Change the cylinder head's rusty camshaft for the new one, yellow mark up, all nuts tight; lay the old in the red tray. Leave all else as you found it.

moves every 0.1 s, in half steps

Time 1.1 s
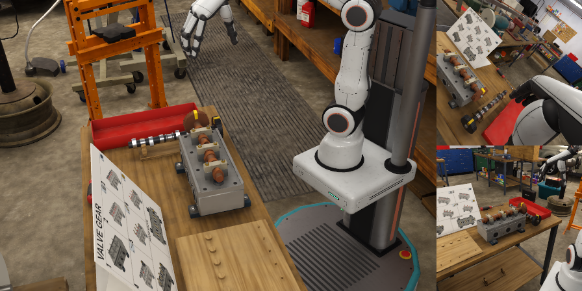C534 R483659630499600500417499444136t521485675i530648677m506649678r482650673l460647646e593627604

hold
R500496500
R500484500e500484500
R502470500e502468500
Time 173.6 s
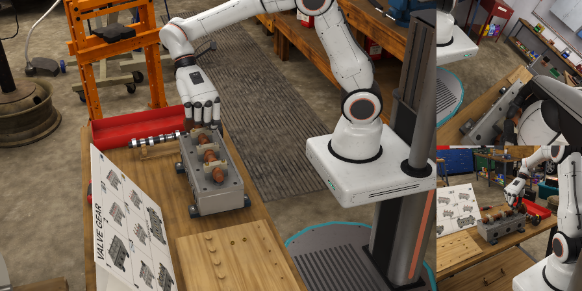C534 R476700572498600499546500411000t525553655i526579657m510564589r486561579l469559572e554606585

R502492502t501504497i501497498
R502494502t500503498i500498499m500500501r500499501l501499501
Rm500499503r500498503l501499503
Rt500502499m500499504
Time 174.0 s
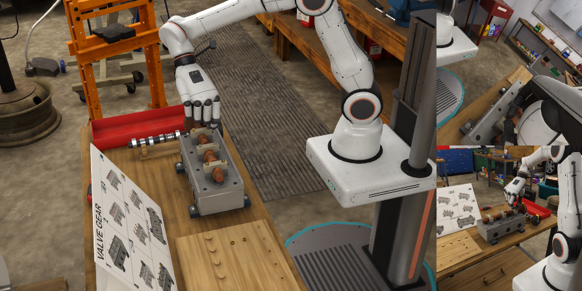C534 R476699573498600499546500411000t525554654i526579657m510564590r486560581l469558573e554606585

Rr500499503l501499503
hold
R500488498i500498499m500500502r500500502l501499502
R494472492500502500500m499499503
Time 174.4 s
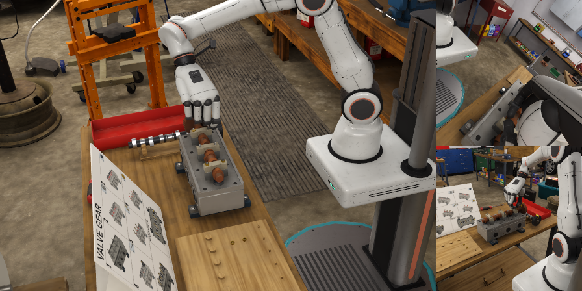C534 R476699573499600500546500411000t525554654i526579657m510563593r486559584l469557576e554606585

R476470474500512500500r500499501
R450482450500524500500r500499501
R434494434500530500500
R430498424500534500500l500500501
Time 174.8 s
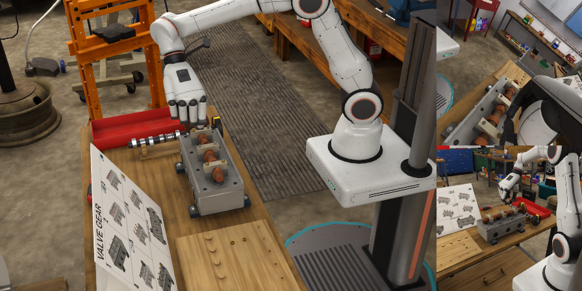C534 R466694563500600500532500405000t525554654i526579657m509562596r486559585l470557577e550608583

R444500416498536502500m500501501r500500501
R468500406498538504500t500501500m500500502
R496500398498538506500i500499499r500500501l501500501
R518498394498536506500m500500502r500500501
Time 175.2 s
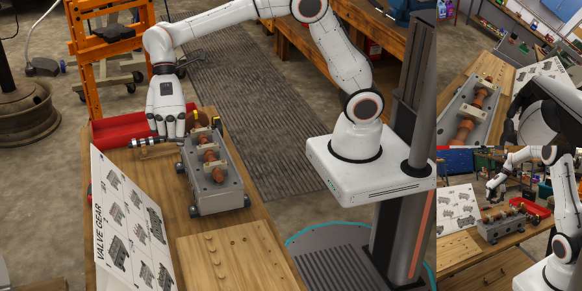C534 R458695543502600501505501400000t524554654i526579657m509562597r486559586l469557578e551608578

R530496396498536506500i500498499l501500501
R534496396498536506500r500500501
R536498398498536506500m500500501
R536498398498534504500l500500501
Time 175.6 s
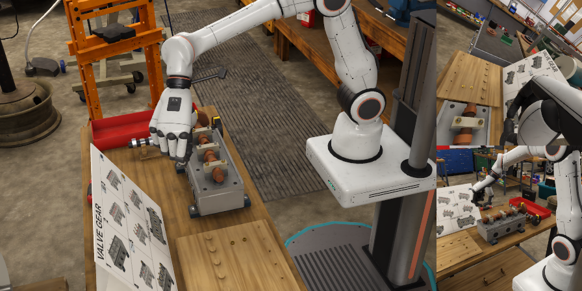C534 R464695520501600501478501403000t524554655i526579657m509562598r486559587l470557579e563602573

R538504400498534504500m500500501
R544512402498536504500
R554530418496538504500r500499501
R564550438496538504500
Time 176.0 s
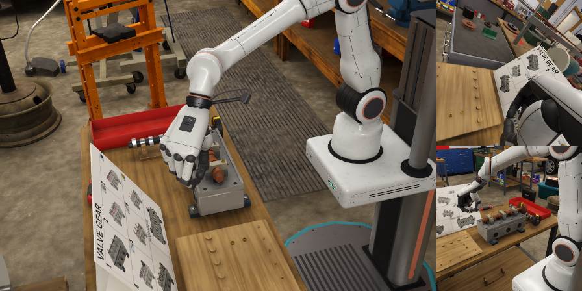C534 R473698499501600501452501412000t524554655i526579657m509561598r486558588l469557580e573600570

R566560456498534504500
R562560466498528502500
R556558472498526502500
R548550478500522502500
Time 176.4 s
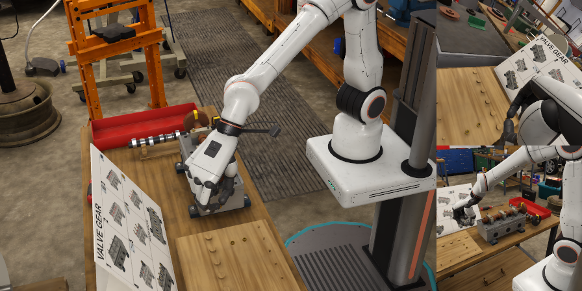C534 R486712491500600500433500426000t524554655i526579657m509561598r486558588l469557580e579598570

R542540480500518502500
R538536482500518502500
R534532484500516500500
R530528486498514500500
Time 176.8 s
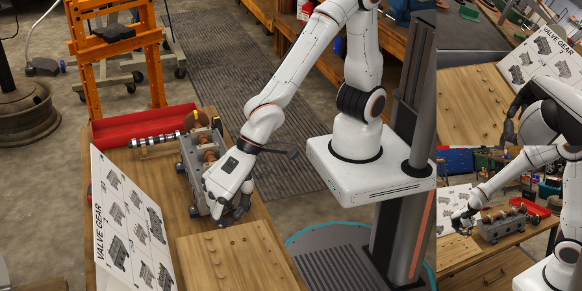C534 R494720487500600501423500436000t524554655i526579657m509561598r486558588l469557580e581598568

R526528488498512500500
R524528488500512500500
R524530488500512500500
R522532490500510500500
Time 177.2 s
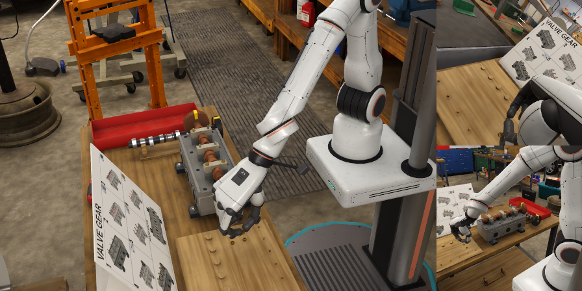C534 R499727483500600501418500443000t524554655i526579657m509561598r486558588l469557580e580599565

R520536492500508500500
R514538494500506500500
R506532498498504500500
R502524502
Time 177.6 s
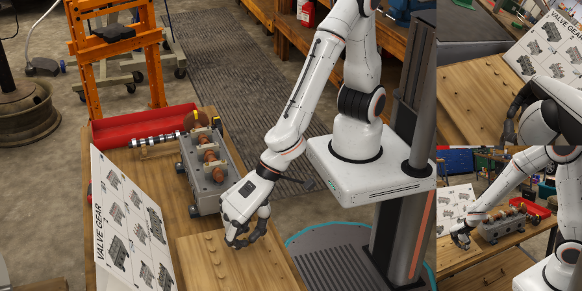C534 R502735482500600501415500447000t524554655i526579657m509561598r486558588l469557580e577600560

R500516504
R500508502
hold
R502498502
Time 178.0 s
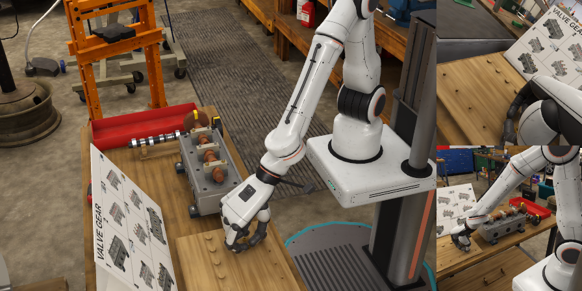C534 R502737482500600500415500447000t524553655i526579657m509561598r486558588l469557580e576601559

hold
hold
hold
hold
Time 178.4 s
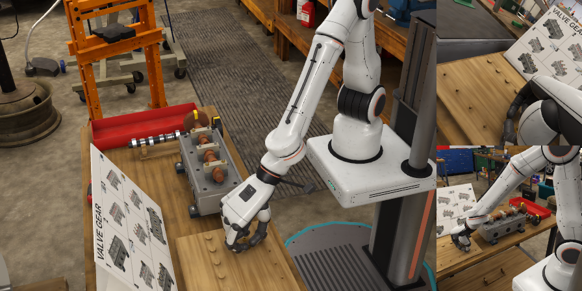C534 R503737482500600500415500447000t524553655i526579657m509561598r486558588l469557580e576601559

R498498504
hold
hold
hold
R500496502i500499500
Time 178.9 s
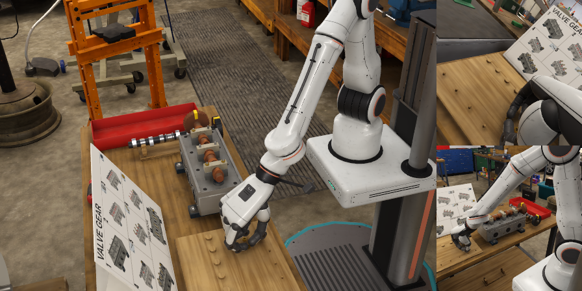C534 R502737482500600500415500447000t524553655i526579657m509561598r486558588l469557580e576601559

R500492502t500499500i500501500
R500484502
R500478502500502500500t500498500i500502500
R498466508500514500500t500497500i499504500m500500503r500500502l500499502
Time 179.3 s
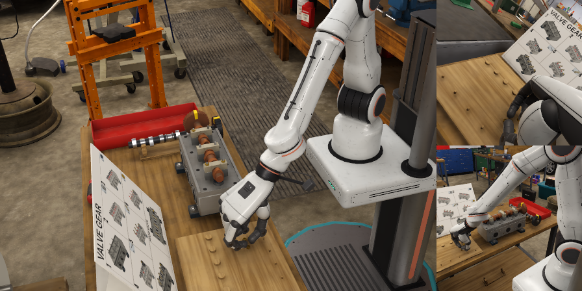C534 R502735482500600500415500448000t524553655i526580657m509562599r486558588l469557580e577600561

R498454514500528500500t500497500r500500503l500500502
R494446522500548500500m500500503l500500502
R492444528502564500500m500500503r500500503l501500502
R490446530502572500500m500500503
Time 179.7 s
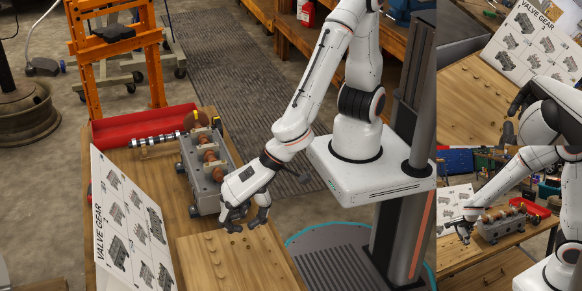C534 R501724486500600499402500479001t524550655i525584657m509561602r486558592l469556582e582599565

R490444530502574500500m500500503l501500502
R490446530502574500500r500500501l500499502
R490446530504574498500
R490446532504576498500
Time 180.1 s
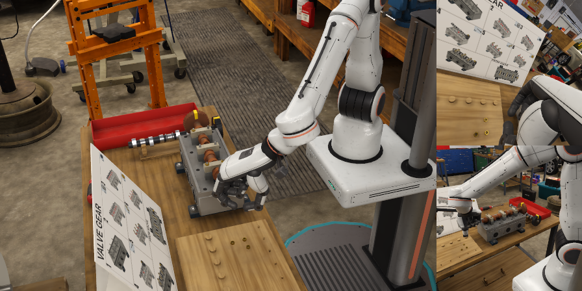C534 R499712493500600499406501535002t524549655i525584657m509561605r486557593l470555585e582599563

R488444532504576498500
R488442532504578498500
R488446534502580498500
R482454544502586498500
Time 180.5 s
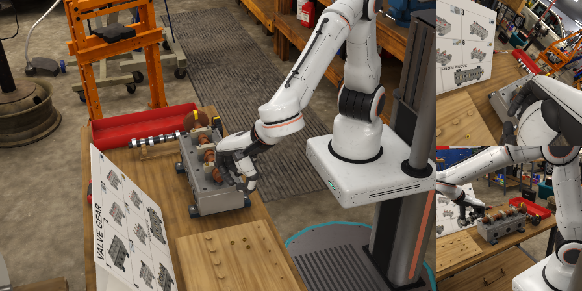C534 R497700499500600498442502581002t524549655i525584657m509561605r486557594l469555585e577601556

R474464560504592498500
R466482576504598498500
R462496588502602498500
R460500594502602498500
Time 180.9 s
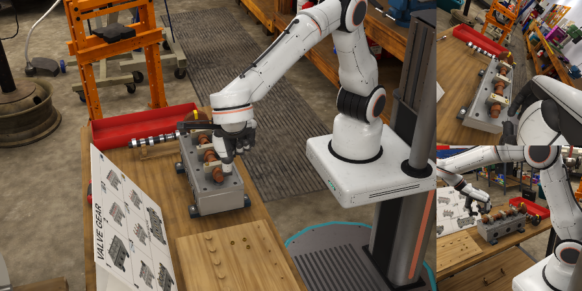C534 R490695514500600498511502599002t524549655i525584657m509561605r486557594l469555585e564606551

R458500598502604498500
R458502596502602498500
R458502596502602498500
R460502598502602500500
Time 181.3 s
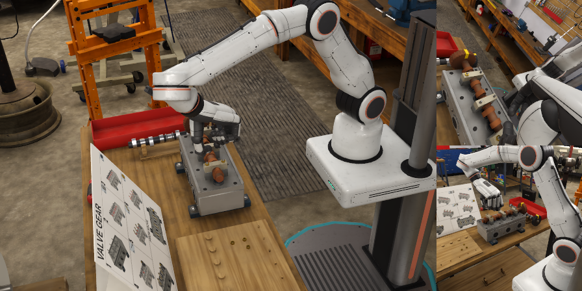C534 R481695534500600498578501563002t524549655i525584657m509561605r486557594l469555585e549612556

R460500598500600500500
R458498598500602500500
R458500598500602500500
R462500594500598500500
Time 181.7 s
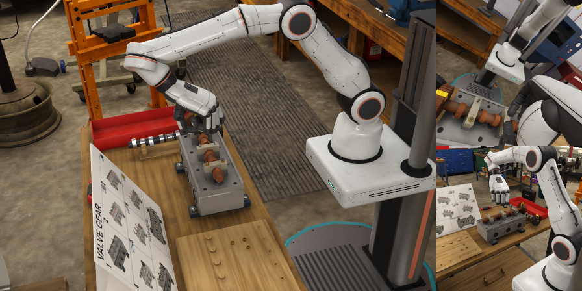C534 R472695555500600499600500490002t524549655i525584657m509561605r486557594l469555585e539616570

R464504590500592502500
R474516566500566504500
R484530542498540504500
R494532518500518504500
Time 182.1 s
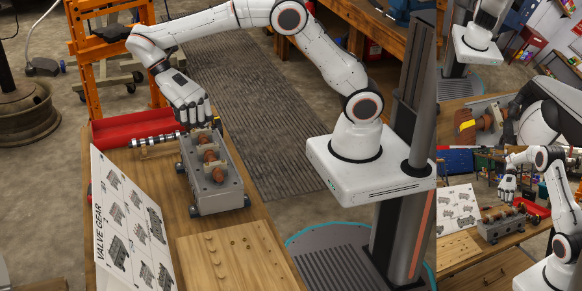C534 R465698569501600499581499441002t524549655i525584657m509561605r486557594l469555585e536617581

R500526506
R504514500
hold
hold
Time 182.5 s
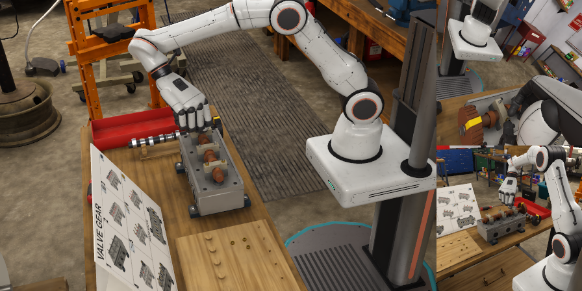C534 R465702570499600500580500439002t524549655i525584657m509561605r486557594l469555585e537617582

hold
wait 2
R502500498
hold
hold
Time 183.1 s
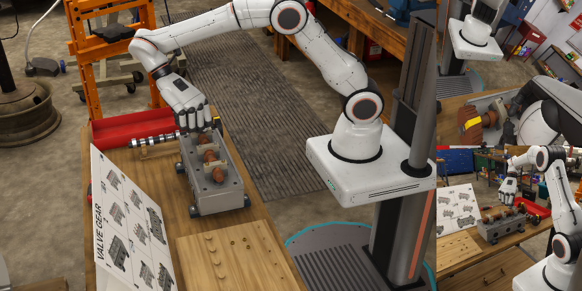C534 R465702570499600500580501440001t524549655i525584657m509561605r486557594l469555585e537617581

R504498500
hold
R502498500
R500498500498498500500t500505500i501495500
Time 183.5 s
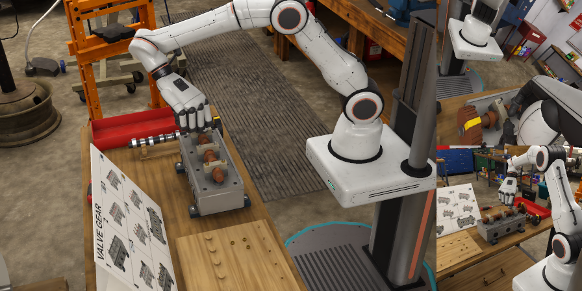C534 R465702569499600499580500440001t524550655i525584657m509561605r486557594l469555585e537617581

R502498500498496500500
R502500500500490500500i501494500
R502500500500482500500t500504500i500494500
R504498500500472500500t500498500i500494500
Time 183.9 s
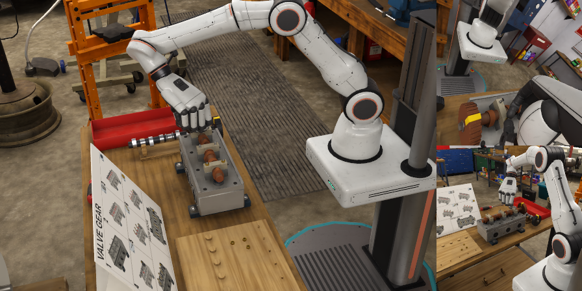C534 R465702569499600498586500448000t524553656i526578658m509561605r486557594l469555585e536618581

R504498500502458500500t501503498i501497498m500501499r500500499l501501499
R502500500502440500500i501497497m500501497r499500497l501501497
R502500500502422500500t501506498i501495497m500500496r499500496l501500496
R504500500502408498500t500506498i501494497m500500495r500500496l500500496
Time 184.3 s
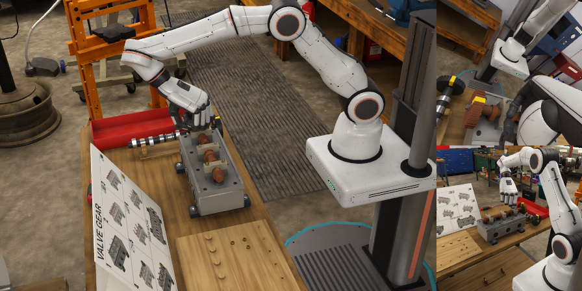C534 R466702569499600498600501496000t525554655i526578657m509562602r486557590l470556582e534619576

R504500500502402498500t500506498i501493497m500500495r500500496l500500496
R504502500504398500500t500507497i501493496m500500496r500501496
R504502500504396500500i501492496m500500496l501501497
R504502500504396498500t500508496r500501497
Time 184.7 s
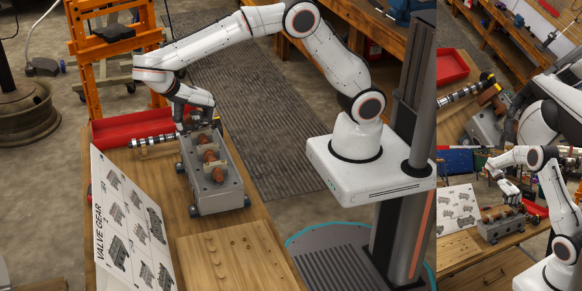C534 R466702570499600498581502559000t525554655i526578657m509562597r486558586l470556578e541614568

R502502500502396498500t501509496i502491496m500501497r500501497l500501498
R502502500502398500500i502490496m500501497l500501498
R502502500502400500500t501510495i502490495r499501497l500501498
R502502500500406500500i502489495m500500497r499501497l500501498
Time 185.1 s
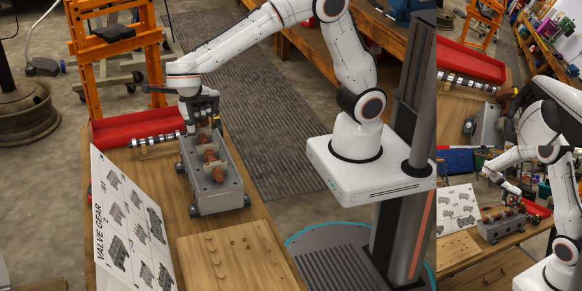C534 R467702570501600499508501600000t524554655i526578657m509563593r486559583l469558575e558605568

R502502500500408500500
R500500500500410502500t501511494i502488494m500501498r500502498l500501498
R500500500500412502500
R500500500500414502500
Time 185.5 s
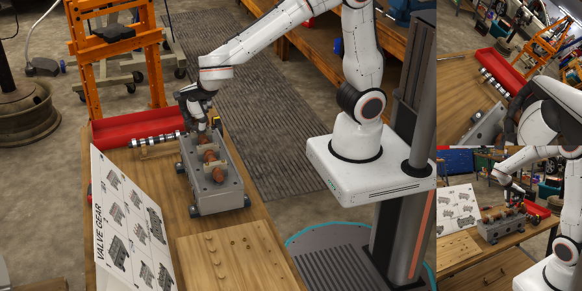C534 R466702571501600500444501583000t524554655i526578657m509564591r486561581l469559573e577598574

R500500500500416502500m500500498r500501499
R498500500500422502500
R498500500498432502500
R500500500498440502500
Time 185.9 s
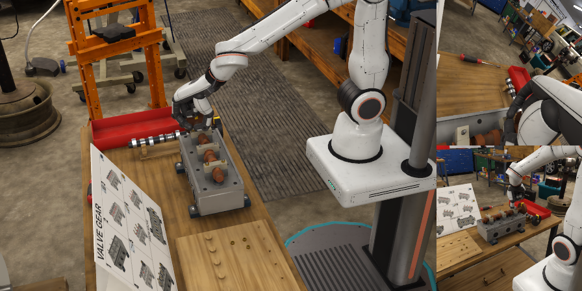C534 R466702572502600500408501539000t524554655i526578657m510564589r486561580l469559573e590597578

R500500500498448502500
R500500498498456502500
R502500498500462502500
R502502498500466502500
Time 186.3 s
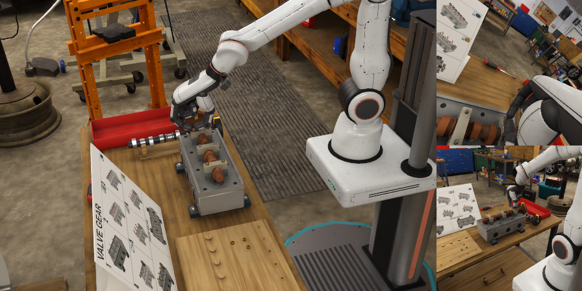C534 R465702571501600501400500507000t523554655i526578657m510564589r486561580l469559573e593597579

R502502498498468502500
R502502498498468500500
R500502498498466500500
R500502498498464500500
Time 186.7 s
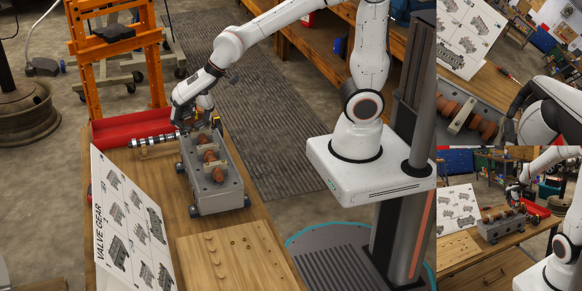C534 R465702571500600501402500481000t523554655i526578657m510564589r486561580l469559573e592597579

R502502498498464500500
R502502498498460500500t503512494r500500499l501500499
R502502498498454500500
R500502498498446500500
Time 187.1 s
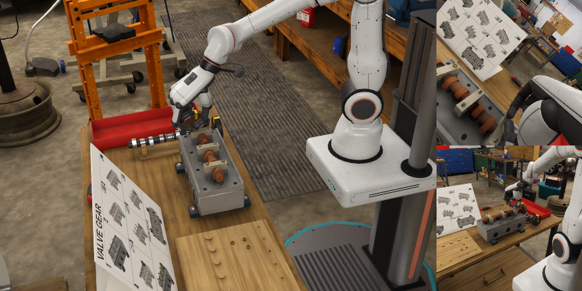C534 R465702571499600501413499450000t524554655i526578657m510564589r486561579l469559572e587597580

R500502498498442498500
R502502498498432498500
R502502498498424498500
R502502498498418498500
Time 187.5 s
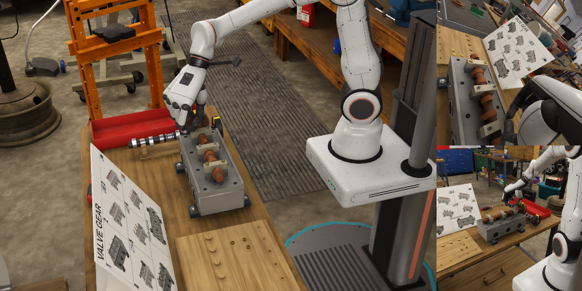C534 R465702571498600501451500413000t524554655i526578657m510564589r486561579l469559572e573599583

R502502498500414498500
R502504498500410496500
R502504496500408496500
R502504498500432494500
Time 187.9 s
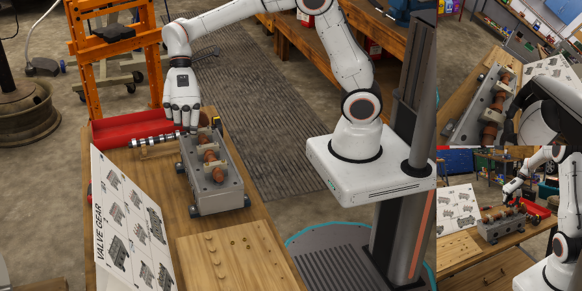C534 R464702570497600500516500401000t524553655i526578657m510564589r486561579l469559572e555606586

R502504500500470494500
R502504500500494496500
hold
R502498500500500500500i502490495
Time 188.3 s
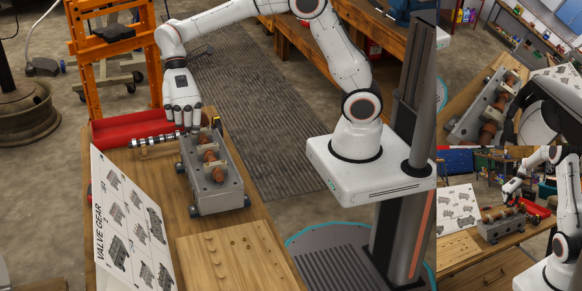C534 R464702570498600499523500403000t525553655i526578657m510564589r486561579l469559572e550608586

hold
hold
hold
hold
R502502500500510498500t501507496i501494497
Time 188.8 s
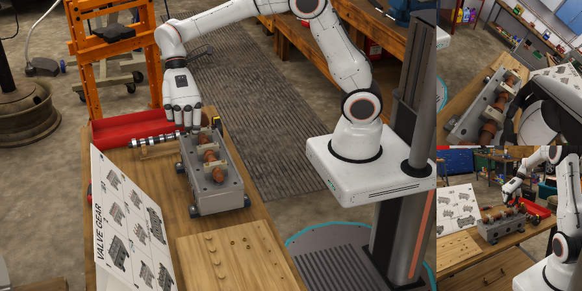C534 R464702570498600499523500403000t525553655i527578657m510564589r486561579l469559572e550608586

R502502502500524498500t500501500i500499500
R504502502500552500500t500499500i500501500
R504500504500580500500t500498500i500502500
R504498504500594502500t501497500i500503500
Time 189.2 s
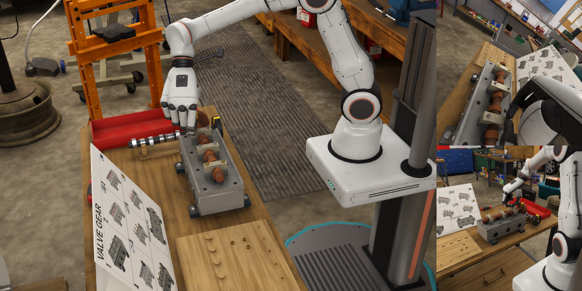C534 R464702570500600500486500401000t524552655i527578657m510564589r486561579l469559572e559604585

R504496504500594504500t500497500i499503500
R504496504500588504500t500496500i499504500
R504496502502580504500t500499500i499504500m500499505r500499502l500499502
R504496500502570504500m500498510r501497509l500497507
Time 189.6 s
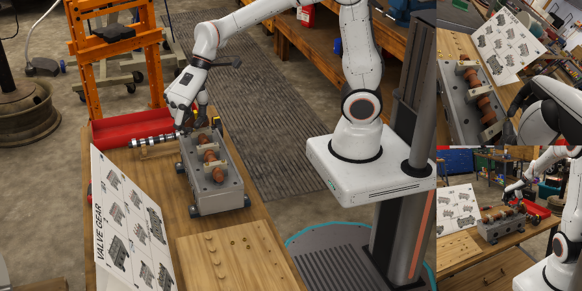C534 R465702571501600500428501431003t524549655i526583657m510563590r486561580l469559572e578598581

R504496500502560504500m499498512r500499507l500498505
R504496500502554504500t500501499m499499510r500499504l501498508
R502496500502548502500m499500507r499500503
R502496500502542502500i500499499m500500503l501499506
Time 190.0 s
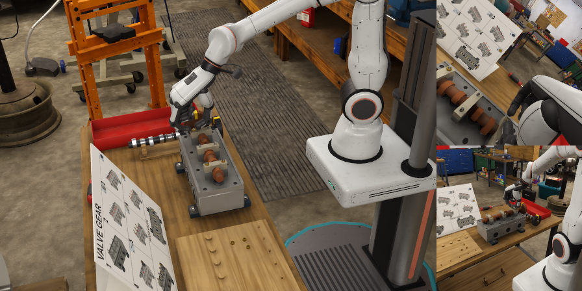C534 R465702571501600500406501466002t525550655i526585657m509561603r486559587l469556581e588597579

R502498500502540502500m500501502r500500503l501500503
R504498500502538502500r500500503l501500502
R502498502502534502500r500500503
R502498502502534502500m500500501
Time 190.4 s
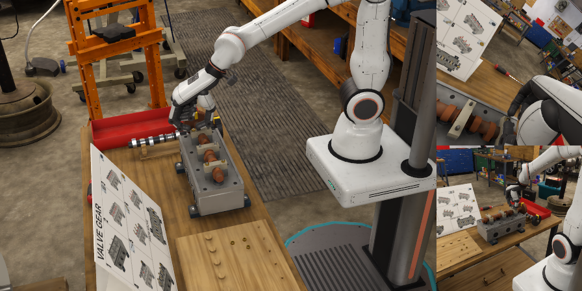C534 R466702571500600500400500494001t525550654i526584657m509562605r486558591l470555584e593597579

R502498500502534500500r500499502
R500498500502536500500
R500498502502540500500
R502498502502544500500
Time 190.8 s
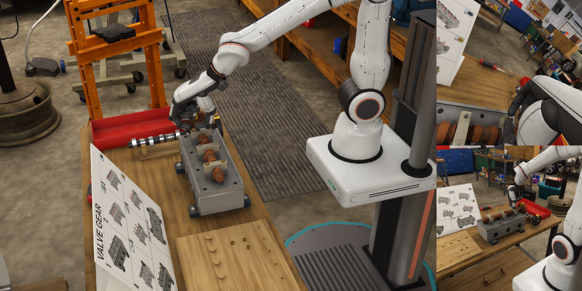C534 R466702571501600500402501522001t525550654i526584657m509561605r486557593l470555584e593597579

R502498500502548500500r500500501
R502498498502558500500
R502500498502570500500
R502500498502578500500
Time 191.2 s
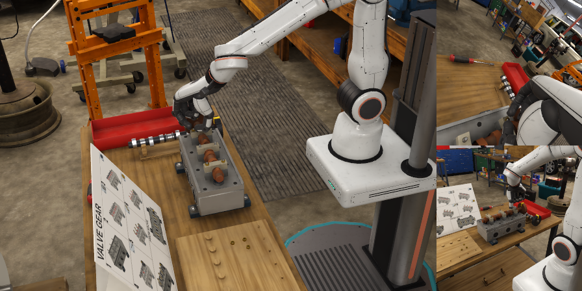C534 R466702571500600499421501561001t525550654i526584657m509561605r486557594l470555584e588597578

R502500498502584500500
R502500498502588498500
R502502498502588498500
R502502496502592498500
